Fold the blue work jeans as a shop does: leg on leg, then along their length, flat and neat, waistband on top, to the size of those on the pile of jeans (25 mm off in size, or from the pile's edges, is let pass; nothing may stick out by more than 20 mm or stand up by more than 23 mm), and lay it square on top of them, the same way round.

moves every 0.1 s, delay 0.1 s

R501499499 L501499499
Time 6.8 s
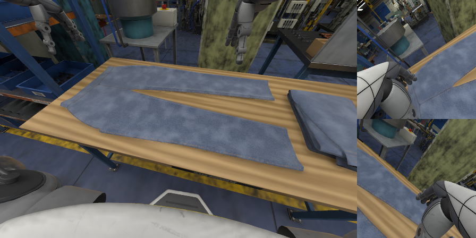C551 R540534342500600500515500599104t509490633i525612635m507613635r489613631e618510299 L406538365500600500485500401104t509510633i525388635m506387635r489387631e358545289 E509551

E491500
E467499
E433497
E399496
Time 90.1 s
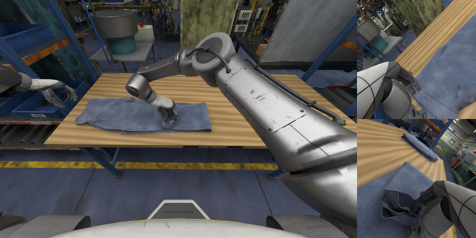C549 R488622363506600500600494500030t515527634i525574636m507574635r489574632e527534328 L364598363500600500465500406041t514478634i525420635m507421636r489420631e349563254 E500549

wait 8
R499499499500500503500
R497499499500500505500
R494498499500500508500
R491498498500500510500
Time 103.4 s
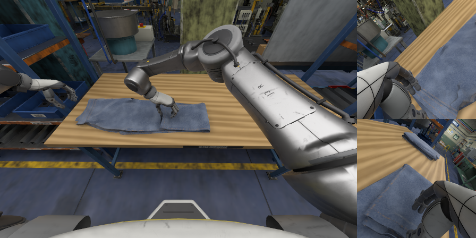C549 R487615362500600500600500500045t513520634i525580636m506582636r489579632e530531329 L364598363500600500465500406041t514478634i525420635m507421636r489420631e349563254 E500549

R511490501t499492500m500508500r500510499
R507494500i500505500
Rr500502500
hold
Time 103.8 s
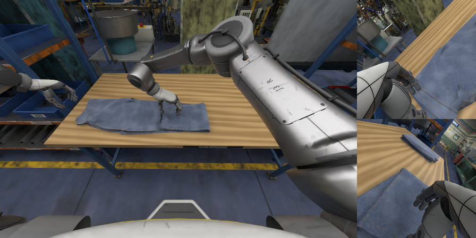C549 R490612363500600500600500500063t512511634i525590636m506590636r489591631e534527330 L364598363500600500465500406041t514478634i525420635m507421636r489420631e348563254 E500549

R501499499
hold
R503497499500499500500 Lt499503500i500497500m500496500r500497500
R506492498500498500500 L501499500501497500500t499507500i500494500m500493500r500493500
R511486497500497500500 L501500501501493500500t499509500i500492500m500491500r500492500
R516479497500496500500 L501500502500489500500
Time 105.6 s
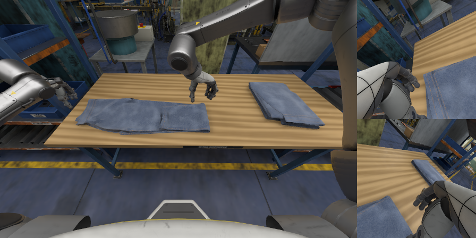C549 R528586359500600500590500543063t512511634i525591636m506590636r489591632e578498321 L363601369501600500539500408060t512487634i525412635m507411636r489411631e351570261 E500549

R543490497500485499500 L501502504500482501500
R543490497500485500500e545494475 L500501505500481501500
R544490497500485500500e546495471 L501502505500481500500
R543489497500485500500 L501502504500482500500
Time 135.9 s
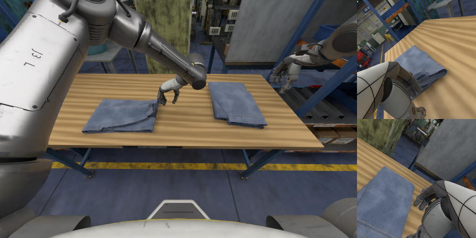C549 R602569356500600500518500598064t512511634i525591636m506590636r489591632e645510257 L489603373496600501599504487030t515473634i525426635m506427635r489426631e455506326 E500549

L506488495500503503500e512494495
L504491496500502503500
L503493497500502502500
hold
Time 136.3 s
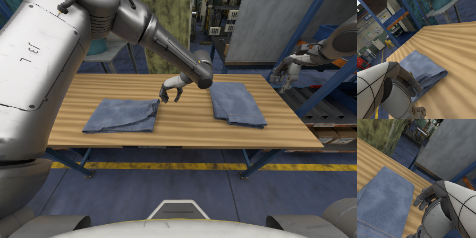C549 R602568356500600500518500598064t512511634i525591636m506590636r489591632e645510258 L492598371492600501598509483030t515473634i525426635m506427635r489426631e459503324 E500549

hold
hold
L494500500500499499500t500497500i500503500m500503500r500503500
L488501501500498499500t500498500i500501500m500501500r500504500
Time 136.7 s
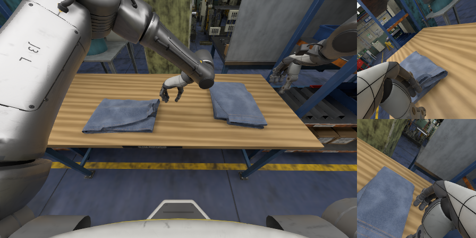C549 R602568356500600500518500598064t512511634i525591636m506590636r489591632e645510257 L493598370491600501598509481030t515473634i525426635m506427635r489426631e459503324 E500549

L480503502500497498500t500493499i500503499m500502499
L475504502500497498500t500498500i500502500m500502500
L469504504500496498500t500498500m500501500
L465504505500495498500t500494499i499504500m500502500
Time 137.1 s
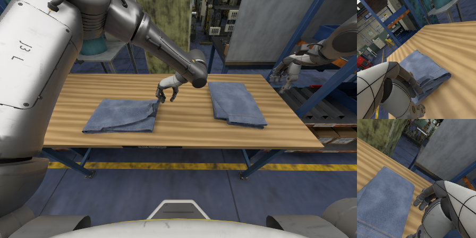C549 R602569356500600500518500598064t512511634i525591636m506590636r489591632e645510257 L486599371493600501599507485022t516468634i525429635m506429635r489430631e453503325 E500549

L464504505500495498500t500501500i500499500m500499500
L464505504500495498500i500499500m500501500
L464505504500495498500e476501500
L465505505500495498500e477501499
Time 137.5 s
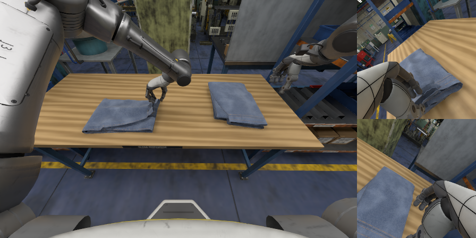C549 R602568356500600500518500598064t512511634i525591636m506590636r489591632e645510257 L472601374496600500600504492021t516467634i525430635m506430635r489430631e442503325 E500549

L467504504500496498500i500501500
L472503503500496498500
L478502502500497499500
L484502502500498499500m500499500
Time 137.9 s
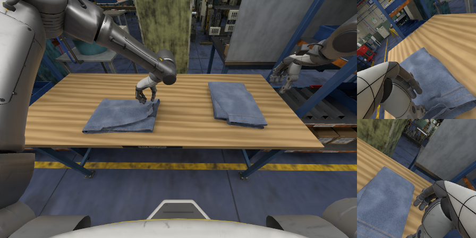C549 R603568356500600500518500598064t512511634i525591636m506590636r489591632e645510257 L459603376499600500600501498022t515469634i525430635m506431635r489430631e432503325 E500549

L491501500
hold
hold
hold
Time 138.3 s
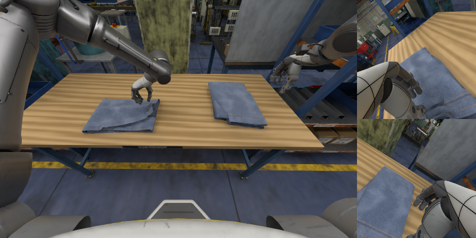C549 R603568356500600500518500598064t512511634i525591636m506590636r489591632e646510257 L455604377500600500600500500022t515469634i525431635m506430635r489430631e429503325 E500549

hold
hold
L499499500
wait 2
L500499499
hold
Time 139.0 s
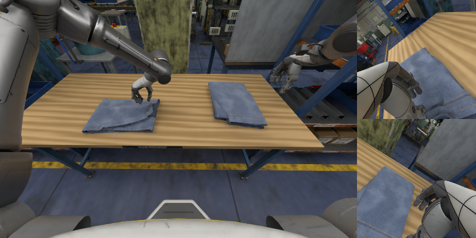C549 R603568356500600500518500598064t512511634i525591636m506590636r489591632e645510257 L455604377500600500600500500022t515469634i525431635m506430635r489430631e429503325 E500549

L499500499
L498502499
L498504499
L498507500
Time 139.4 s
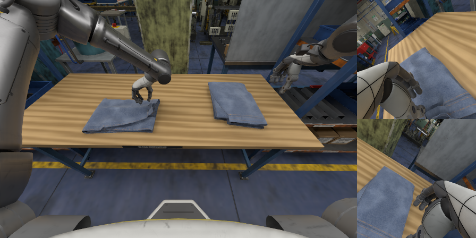C549 R603568356500600500518500598064t512511634i525591636m506590636r489591632e645510257 L455604377500600500600500500022t515469634i525431635m506430635r489430631e429504325 E500549

L498510500
L498513500
L497514500
L497515500
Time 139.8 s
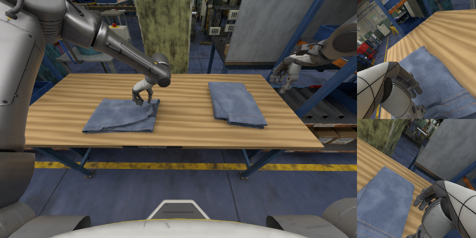C549 R603568356500600500518500598064t512511634i525591636m506590636r489591632e645510257 L455609377500600500600500500022t515469634i525431635m506430635r489430631e429506326 E500549

L497515500
L498515499
L499515499e507510505
L500515499
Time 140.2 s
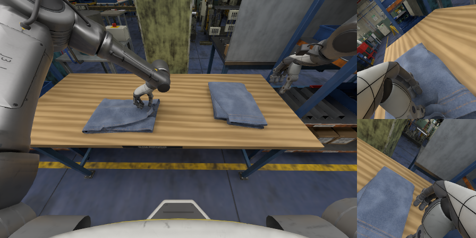C549 R603568356500600500518500598064t512511634i525591636m506590636r489591632e646510257 L454615378500600500600500500022t515469634i525431635m506430635r489430631e430511328 E500549

L501515499t500497500i500501500r500503500
L500514499t500493498i500504499m500502499r500505500
L500512499t501488497i499506498m500503499
L500510499t500491498r500503500
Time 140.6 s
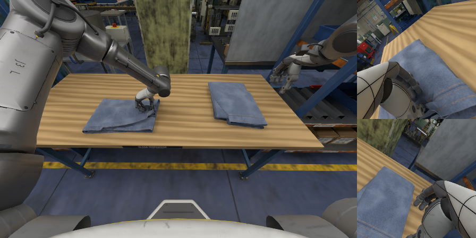C549 R603569356500600500518500598064t512511634i525591636m506590636r489591632e645510257 L454621378500600500600500500019t516466634i525432635m506430635r489432631e432514329 E500549

L500508499t500496499i500502500
L500506499t499500500
Lt499502501i500499501m500501501r500502500
Lt499504502i500498501
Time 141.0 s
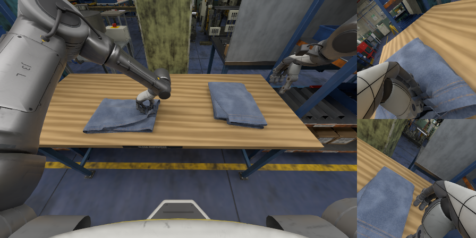C548 R603569356500600500518500598064t512511634i525591636m506590636r489591632e645510258 L455624378500600500600500500009t517459632i524436634m506432634r489435631e432516330 E500549

L499503499t499505502
Lm500500501
L501503499t498511502i501492501m500493501r500494501
L503503498t496523502i501479502m500481502r500479501
L504504498t495531501i501472501m500478501r500474500
L503504499t495531501i500475500m500478501r500478500
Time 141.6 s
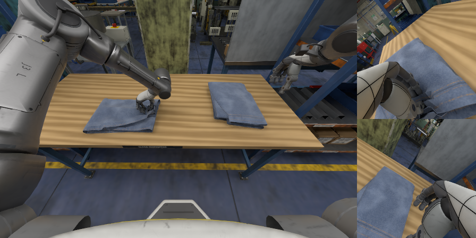C548 R603569356500600500518500598064t512511634i525591636m506590636r489591632e645510258 L455623378500600500600500500020t516464633i525428635m506427635r489430632e432516330 E500549

L503504499t495531500i500481499m500479500r500480499
L503505498t495530499i500488498m500482499r499482499
L504506498t495532498i500492498m500484499r499483498
L503506498500500500500t495529497i500496499r499486499
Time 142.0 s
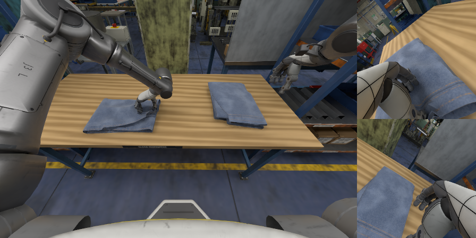C548 R603569356500600500518500598064t512511634i525591636m506590636r489591632e645510258 L457623378500600500600500500061t513482633i525402635m506407634r489408631e433516331 E500549

L503505498t497515499i500500501m500495501r500497500
L503502498t501483502i500511502m500506502r500509501
L503502498t503467501i499518501m500512501r500511501
L503502499t503462498i499522500m500514500
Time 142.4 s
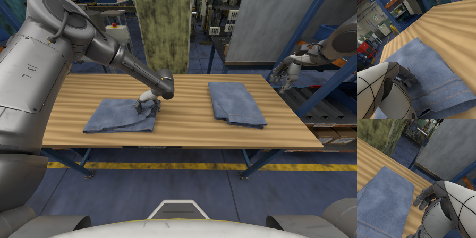C549 R602569356500600500518500598064t512511634i525591636m506590636r489591632e645510258 L458624378499600500600501500087t510502633i525399635m506398634r489400630e435517331 E500549

L504502499t501473496m500512499
L505502499t500486498i500513499m500512500r500506500
L505502499t499498500m500512500r500509500
L504502499t498503501r500511500
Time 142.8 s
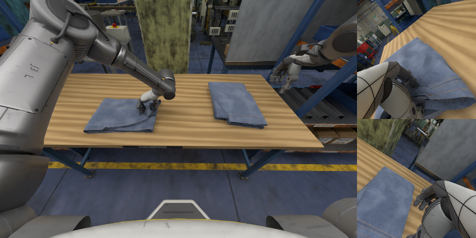C549 R603568356500600500518500598064t512511634i525591636m506590636r489591632e646510258 L459624378498600500600502500037t516467631i524416635m507410634r489409631e436517331 E500549

L503502499t498504501i500505500m500508500r500512500
Lt499504501i500503500r500510500
Lt499503501
Lt499503500i500501500r500505500
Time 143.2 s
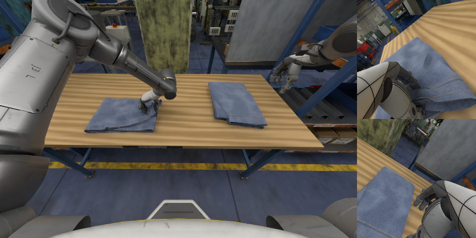C548 R603568356500600500518500598064t512511634i525591636m506590636r489591632e646510258 L460624378498600500600502500036t515471633i524421635m507416635r489419631e437517331 E500549

Lt499502500r500505500
Lt499502500
hold
Lr500501500
Lt500501500
L501501499500500496500i501500500
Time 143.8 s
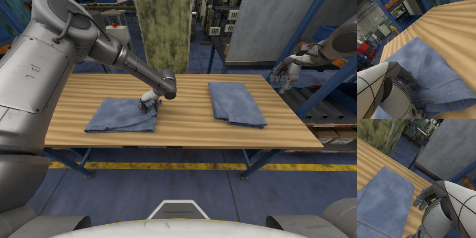C548 R603569356500600500518500598064t512511634i525591636m506590636r489591632e646510258 L460624378499600500600501500041t514476634i524420635m507418635r489422632e437517331 E500549

L501498500500500492500
L500496500500500490500
L499496500501500490500r500501499
L499495500501500490500m500502500
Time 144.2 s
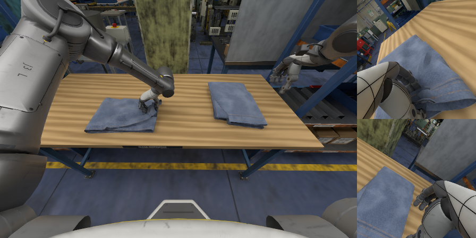C549 R603569356500600500518500598064t512511634i525591636m506590636r489591632e645510258 L461623378504600500600496500042t514477634i525420635m507418635r489421632e432516330 E500549

L499494501500500490500
L499494501500500490500
L499494501500500491500r500499500
L499495500500500494500
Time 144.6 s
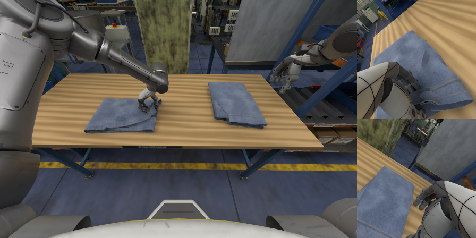C549 R603569356500600500518500598064t512511634i525591636m506590636r489591632e645510257 L461621379519598500598481500041t514477634i525420635m507420635r489422631e425514328 E500549

L499497499500500497500
L499499499
hold
hold
